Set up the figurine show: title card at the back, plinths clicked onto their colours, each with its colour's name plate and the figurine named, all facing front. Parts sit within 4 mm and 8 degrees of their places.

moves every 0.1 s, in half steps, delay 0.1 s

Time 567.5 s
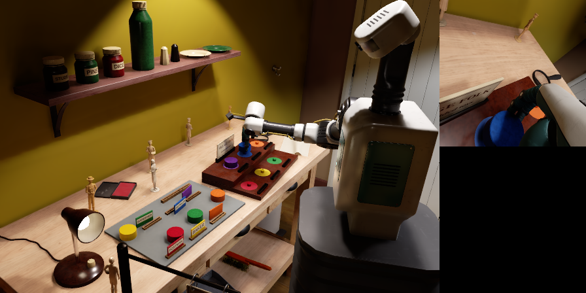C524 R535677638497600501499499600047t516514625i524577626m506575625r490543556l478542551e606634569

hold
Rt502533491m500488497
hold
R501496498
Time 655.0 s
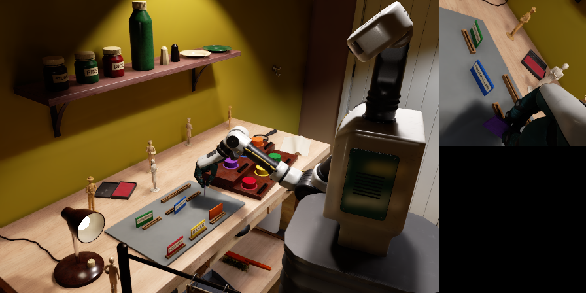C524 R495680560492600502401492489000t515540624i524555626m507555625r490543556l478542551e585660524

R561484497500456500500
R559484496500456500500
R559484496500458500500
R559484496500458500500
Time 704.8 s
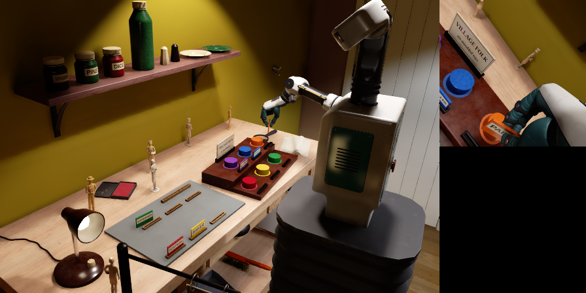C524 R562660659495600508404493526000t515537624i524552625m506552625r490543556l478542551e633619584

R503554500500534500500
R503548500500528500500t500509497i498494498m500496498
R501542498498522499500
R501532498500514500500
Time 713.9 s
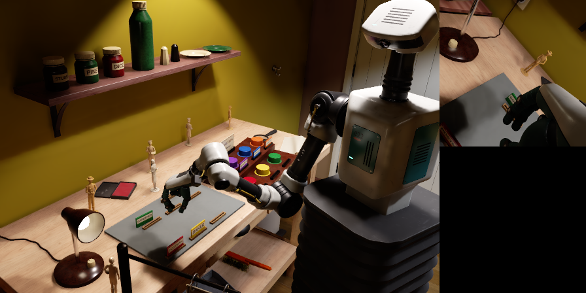C524 R472667493493600502403493525017t514531624i524562625m506562625r490540566l478539559e558667512

B496499524
B498499515
hold
hold
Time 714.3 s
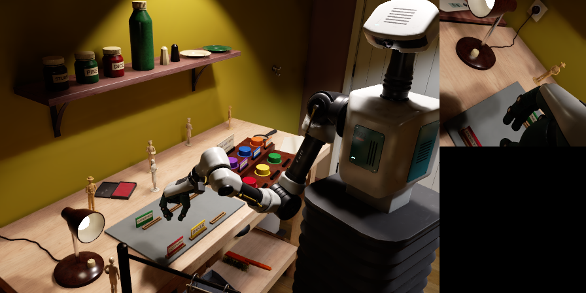C524 R472667485493600502402492519017t514531624i524562625m506562625r490540566l478539559e557667510

hold
hold
hold
R502506497500506500500
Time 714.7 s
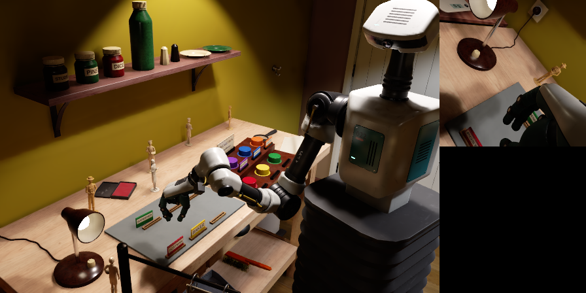C524 R472667485493600502402493519017t514531624i524562625m506562625r490540566l478539559e557667510

R504516495500512500500
R502530494500522500500
R502538491500528500500
R502546491500532500500
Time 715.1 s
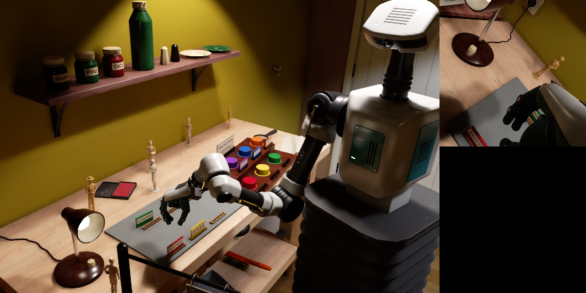C524 R472672485493600502405493531017t514531624i524562625m506562625r490540566l478539559e559668506

R502548491500534500500
R502550494502534501500
R502548494502534501500
R502546494500528500500
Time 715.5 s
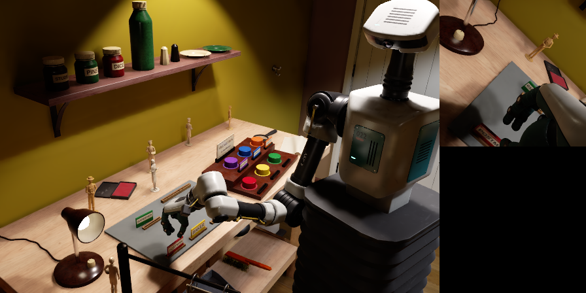C524 R472682484494600504414493551017t514531624i524562625m506562625r490540566l478539559e562668501

R501542496500518500500
R501534498500510500500
R503522500
R503510500
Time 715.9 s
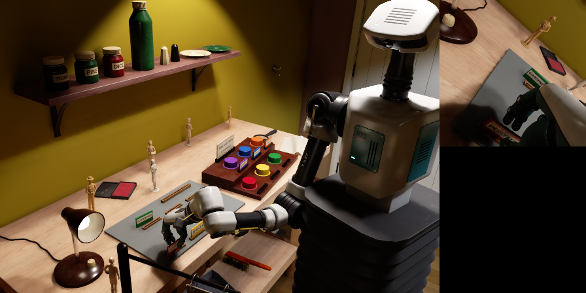C524 R472690483495600505419493559017t514531624i524562625m506562625r490540566l478539559e563668500

hold
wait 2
Rt501505500i500496500m500496500
hold
Rt500505500i500495500m500496500
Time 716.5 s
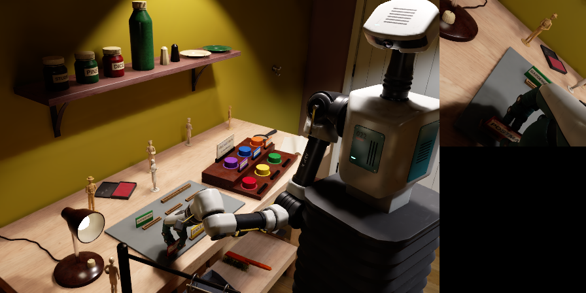C524 R472690483495600505419493559013t515533624i524561625m506560625r490540566l478539559e564668500

Rt500504500i500495500m500496500
Rt500504500i500495500m500496500
Rt500504500i500495500m500496500
Rt500504500i500495500m500496500
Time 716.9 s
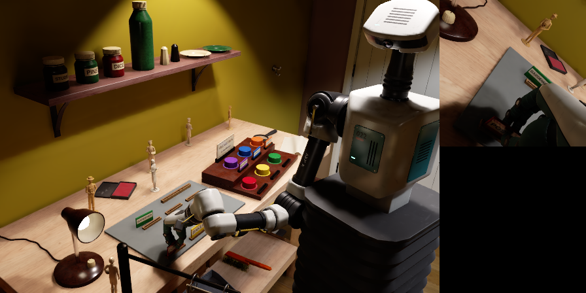C524 R472690483495600505419493559003t515538625i524555625m506555625r490540566l478539559e564668500

Rt500501500i499499500m500499500
Rt501506498i499498499m500499499r500500499
Rt501511496i498496498m500497498r500500497l501500497
hold
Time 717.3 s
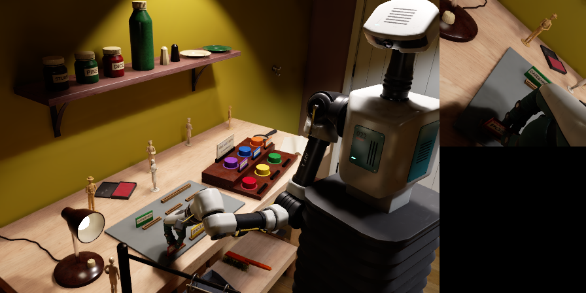C524 R472690483495600505419493559001t515538625i524554626m506555625r490540565l478539559e564668500

Rt501510497i499494498m499495498r500500497
Rr500500497l501500498
Rl501501498
Rr500500497l500500498
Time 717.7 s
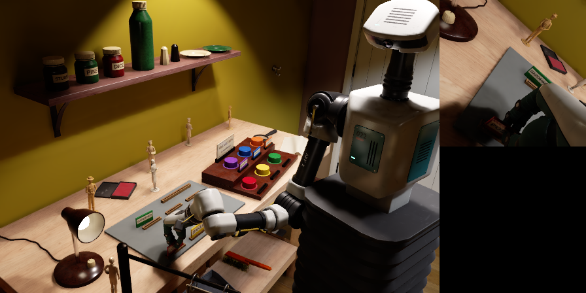C524 R472690483495600505419493559000t515539625i524554626m506554625r490540562l479539556e564668500

Rr500500497l500500498
R503492500
R503482500r500501498l500501498
R502466504500498500500
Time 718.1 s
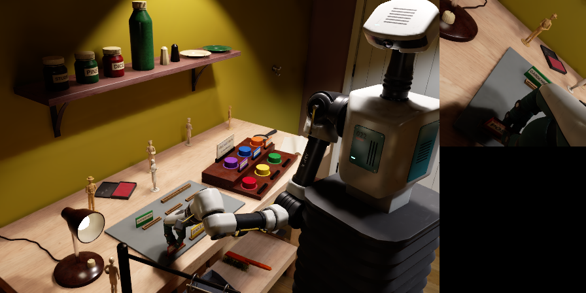C524 R472689483495600505419493559000t515539625i524554626m506554625r490540558l479540553e563668500

R501446511501496498500
R501432528504494498500r499501499l500501499
R501424547505490497500
R503424558507488495500
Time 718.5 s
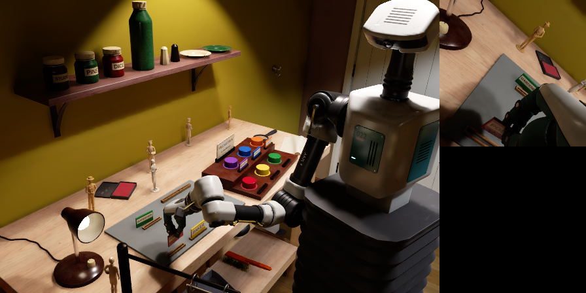C524 R472678488496600506417493555000t515539625i524553626m506554625r490541557l478541552e559667503

R504432557507490495500r500501499
R503446545505492497500
R502460532504494498500
R504474518
